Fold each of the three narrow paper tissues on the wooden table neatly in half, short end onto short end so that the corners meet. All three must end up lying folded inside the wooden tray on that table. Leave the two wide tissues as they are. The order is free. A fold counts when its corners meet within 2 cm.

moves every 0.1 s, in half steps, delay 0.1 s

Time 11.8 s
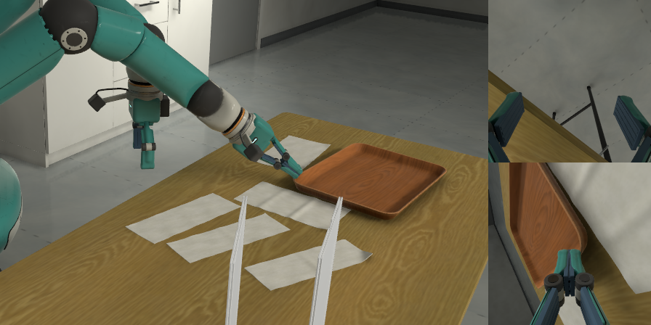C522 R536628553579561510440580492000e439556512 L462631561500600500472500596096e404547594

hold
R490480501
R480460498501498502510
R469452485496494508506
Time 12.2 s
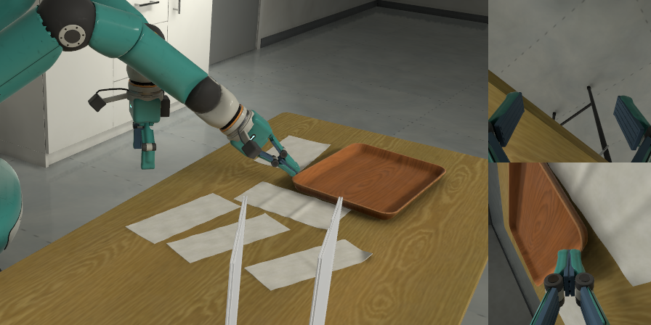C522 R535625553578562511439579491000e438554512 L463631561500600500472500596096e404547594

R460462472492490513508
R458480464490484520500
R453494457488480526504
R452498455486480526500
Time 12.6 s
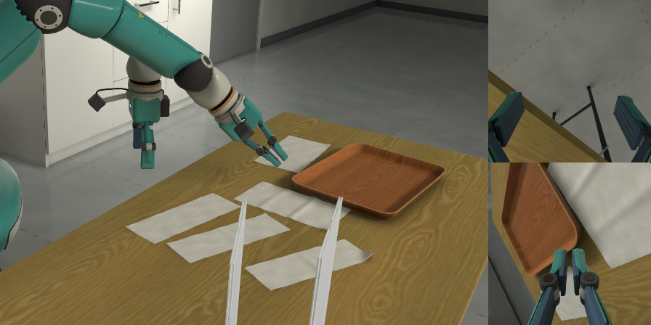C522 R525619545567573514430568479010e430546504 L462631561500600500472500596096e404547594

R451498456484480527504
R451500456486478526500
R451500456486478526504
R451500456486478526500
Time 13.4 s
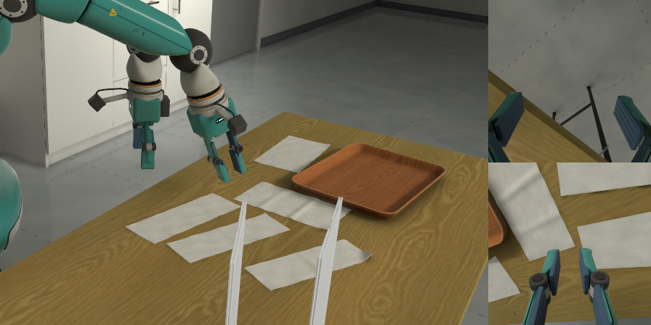C522 R504619527532594512423533446024e423541495 L462631561500600500472500596096e404547594

R452498455484478527504
R452498455486480526500
R452498455486482526500
R459498462488484521500
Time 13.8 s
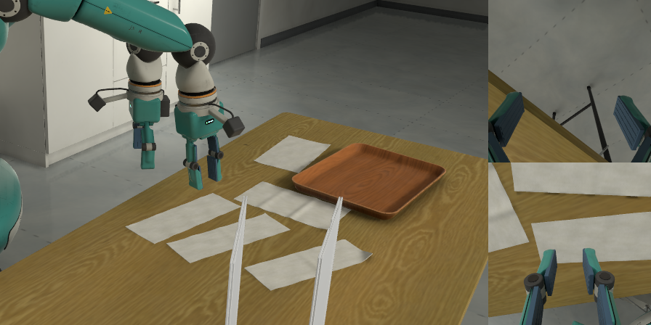C522 R494619518511599505428511431030e422541492 L462631561500600500472500596096e404547594

R469498473491486516500
R484498484495492510500
R496498495497498503503
R497498499498500501503
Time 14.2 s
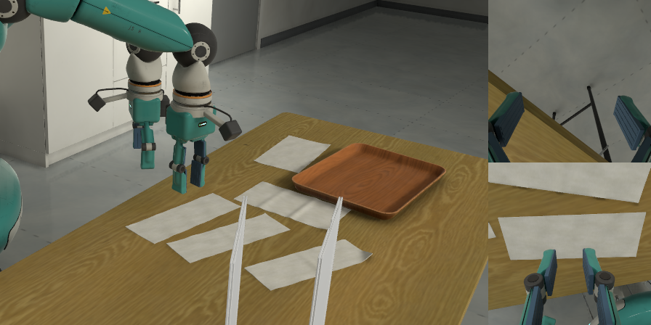C522 R488619512500600500433500425030e422541491 L462631561500600500472500596096e404547594

R498498501500500500503
hold
hold
hold
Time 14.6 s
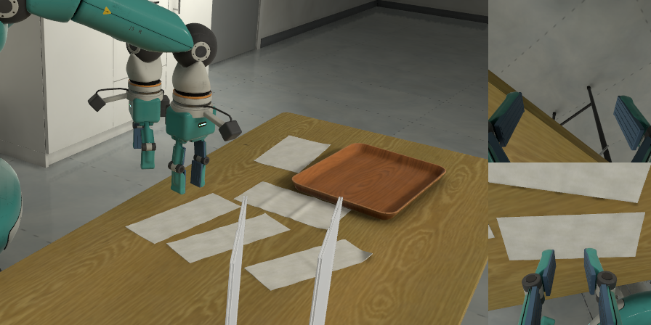C522 R488620512500600500434500425033e422541491 L462631561500600500472500596096e404547594

hold
R500498500
hold
hold
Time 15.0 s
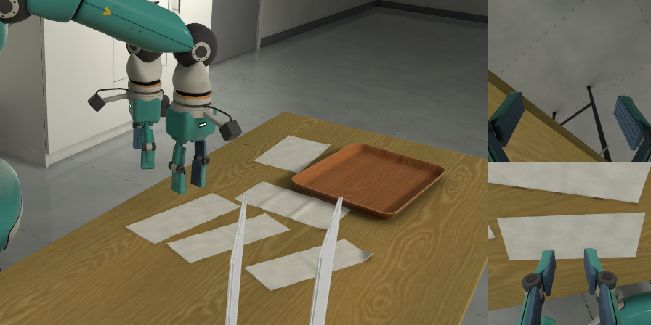C522 R488620513500600500434500425033e422541491 L462631561500600500472500596096e404547594

R498524501
R497548499
R499552498
R500544500
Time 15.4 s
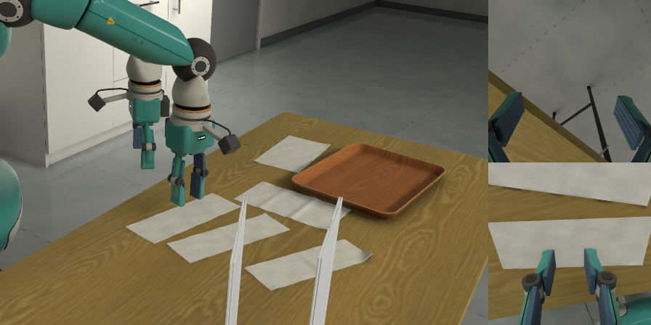C522 R488627512500600500433500425033e424542491 L462631561500600500472500596096e404547594

R498532501
R497518499
R497506499
R500504500500500500497
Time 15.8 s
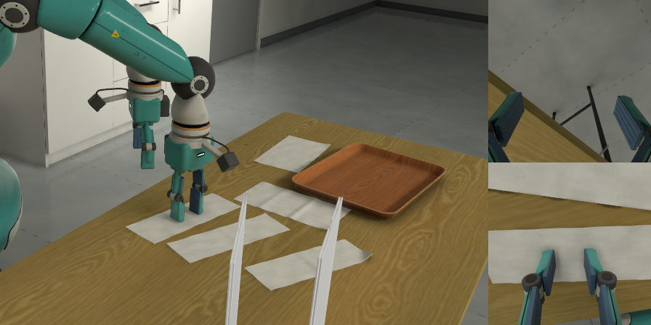C522 R488633513500600500433500425033e426544491 L462631561500600500472500596096e404547594

R500504500500500500509
hold
hold
hold
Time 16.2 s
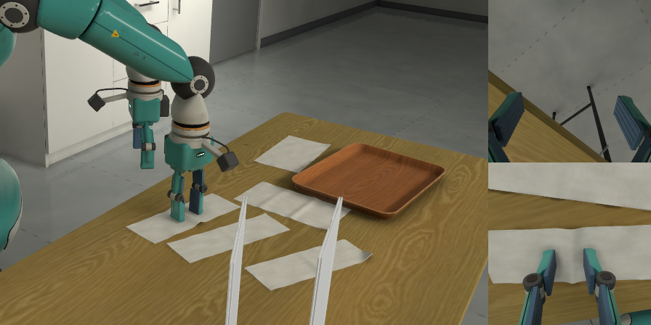C522 R488633513500600500433500425032e426544491 L462631561500600500472500596096e404547594

hold
hold
R498504501500500500490
hold
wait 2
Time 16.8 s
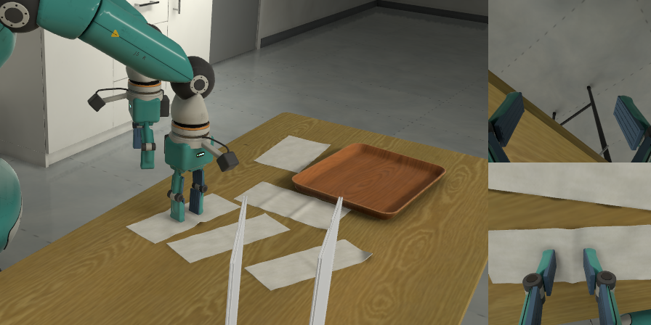C522 R488633513501600500433500425030e426544491 L462631561500600500472500596096e404547594

R500504500500500500497
hold
R500504500500500500490
hold
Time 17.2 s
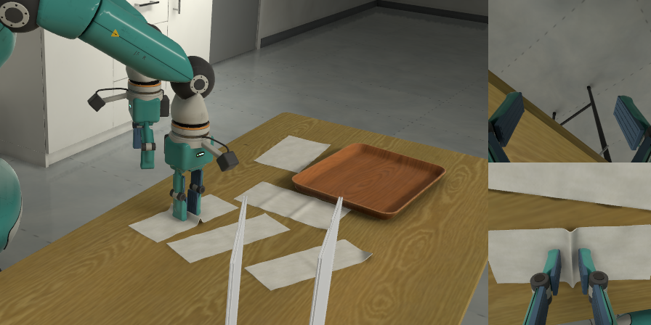C522 R488633513501600500433500425020e426544491 L462631561500600500472500596096e404547594

R498504501501500502493
R498504501501500502495
hold
R499502498
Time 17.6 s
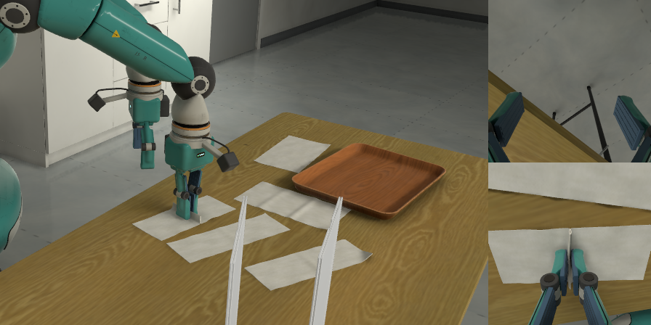C522 R488633513500600500433500425002e427544491 L462631561500600500472500596096e404547594

R499500498
R500498500
R500496500
R498494501
hold
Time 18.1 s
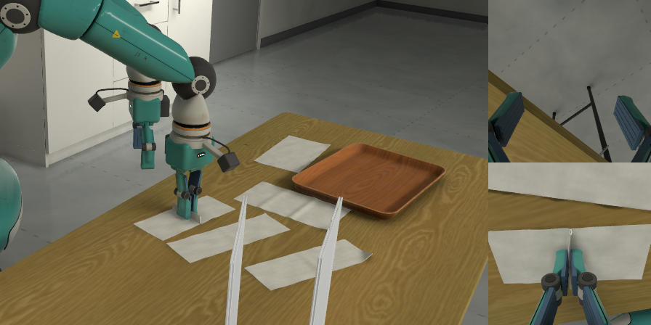C522 R488633512500600500433500425002e427544491 L462631561500600500472500596096e404547594

hold
hold
R499470498
R499442498
R500418500
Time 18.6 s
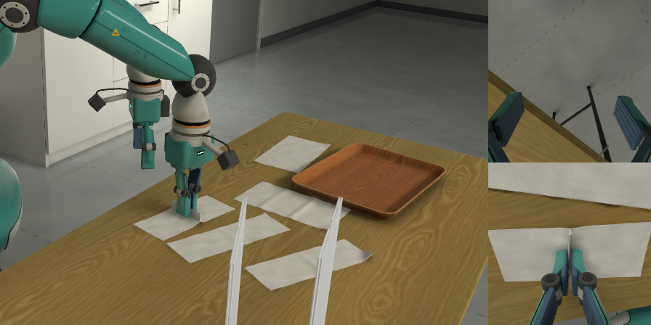C522 R488628512500600500433500425002e424542491 L462631561500600500472500596096e404547594

R501406502
R503402503
R511408507501502497500
R531434517507506489500
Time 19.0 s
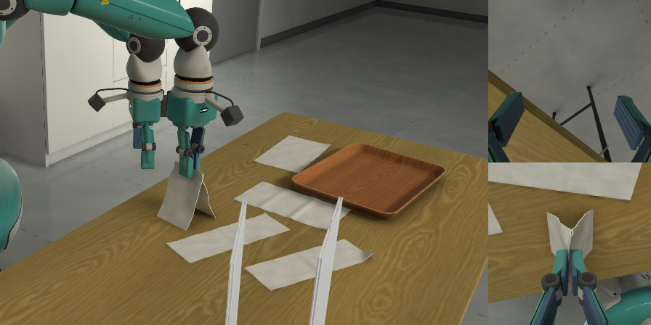C522 R488611513500600500433500425002e421540492 L462631561500600500472500596096e404547594

R551464531512510481500
R569488539517512475500
R577500545519512470500
R582504545519514470500
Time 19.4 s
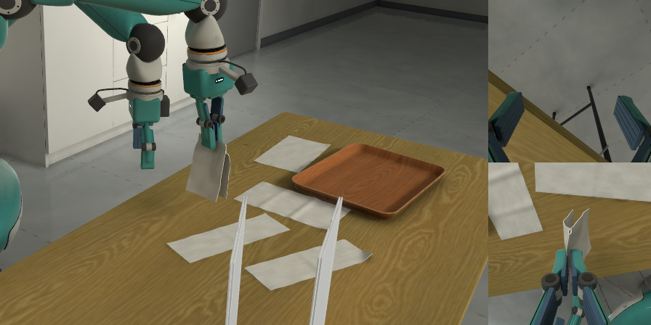C522 R499601519513599508430515431002e422540494 L462631561500600500472500596096e404547594

R582504545519514470500
R582504545518514468500
R582504545518514468500
R582502545519514470500
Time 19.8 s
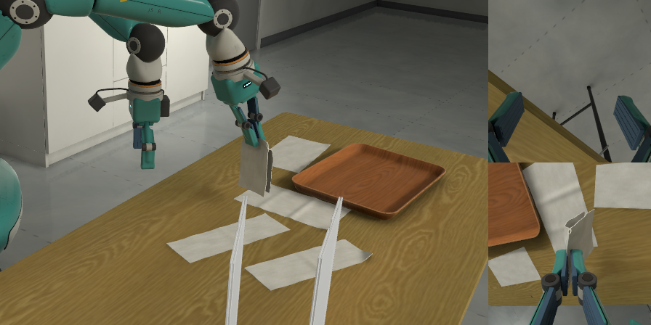C522 R519603530539590519429543443002e429545498 L462631561500600500472500596096e404547594

R582502545519514470500
R582502545518514468500
R579502544518514468500
R580502546520514467500
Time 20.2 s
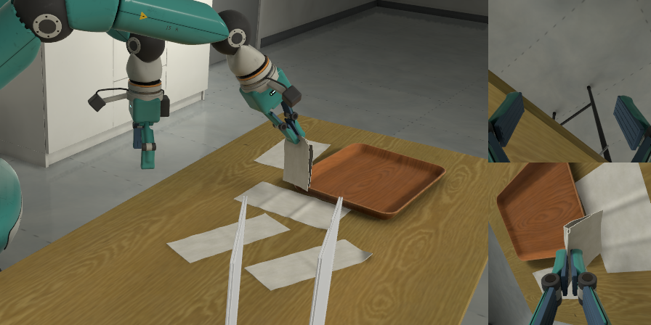C522 R538604540560576525436565458002e436552503 L462631561500600500472500596096e404547594

R582502545518514468500
R580502546519512470500
R580502546519512470500
R581502543518514468500
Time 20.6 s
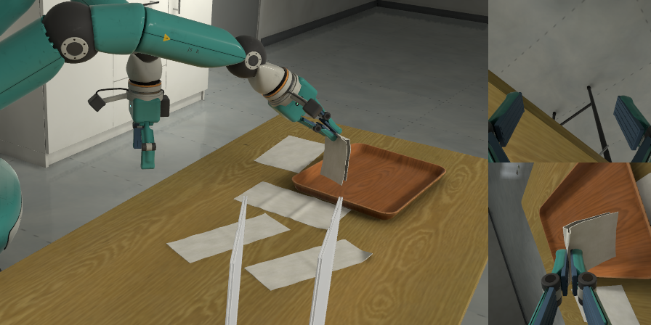C522 R554605548576559528447580472002e442560508 L462631561500600500472500596096e404547594

R579502542518514468500
R566500538516512473500
R552498528512508481500
R529498515508504487500
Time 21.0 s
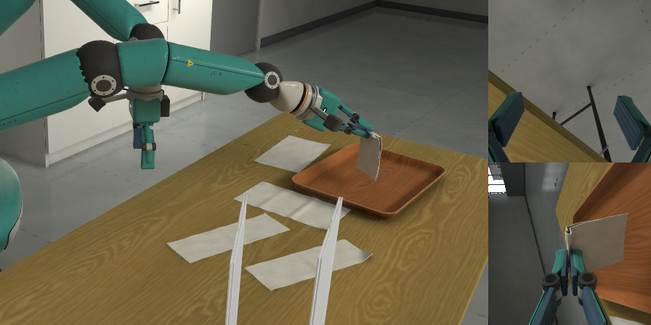C522 R571606558589537526465593489002e452581521 L462631561500600500472500596096e404547594

hold
R502496499
hold
hold
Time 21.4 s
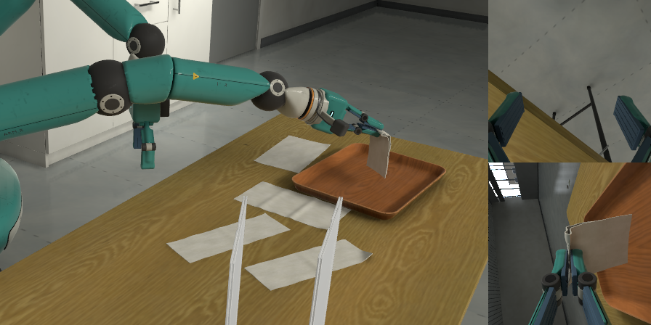C522 R574606559591532525469595491002e453584522 L462631561500600500472500596096e404547594

hold
hold
hold
hold
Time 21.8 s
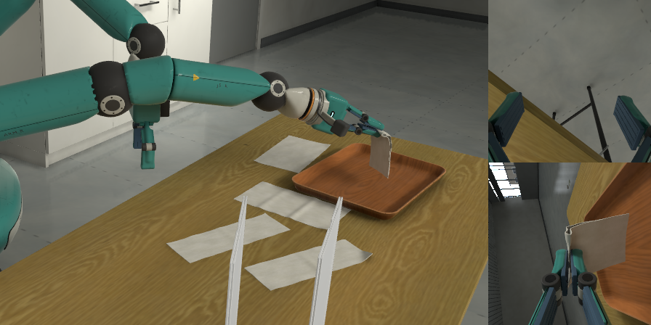C522 R574606559591532525469595491002e453584522 L462631561500600500472500596096e404547594

hold
hold
hold
hold
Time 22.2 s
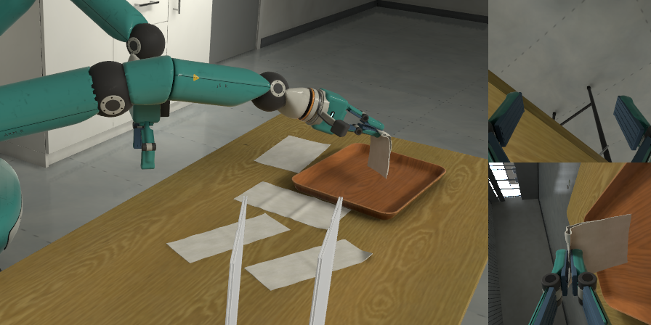C522 R574606559591532525469595491002e453584522 L462631561500600500472500596096e404547594

hold
hold
hold
hold
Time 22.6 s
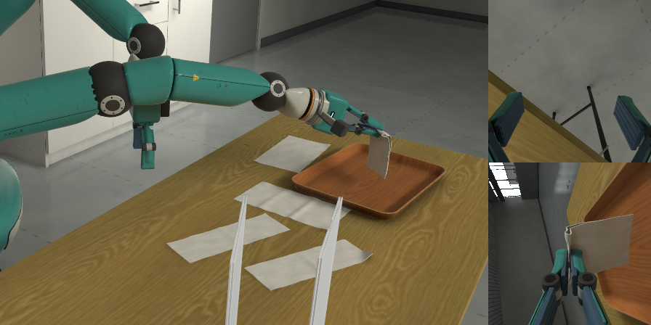C522 R574606559591532525469595491002e453584522 L462631561500600500472500596096e404547594

hold
hold
hold
R497516499
